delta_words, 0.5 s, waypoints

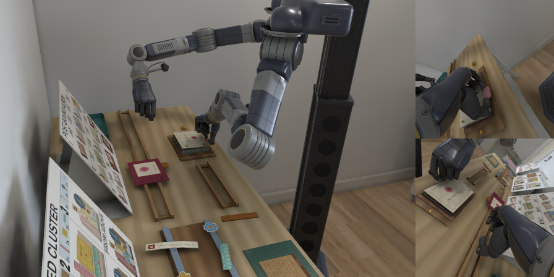R -197 547 1251, -5 100 -2, 41 0 -91, 20, tips 16 23 106, 17 72 107, 6 44 74, -10 40 66, -21 39 59. L 24 612 1219, -14 99 0, 36 5 -93, 15, tips 15 -25 108, 17 -64 110, 6 -45 63, -10 -43 56, -22 -42 51. Base. Camera 639, 2 44 90, 100 -4 0

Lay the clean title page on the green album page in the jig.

R right 0 close 1t500500500i500500500m500500500r500500500l500499500 L right 0 open 9t500508500i499490499m500501503r500501502l501501500 B500500500
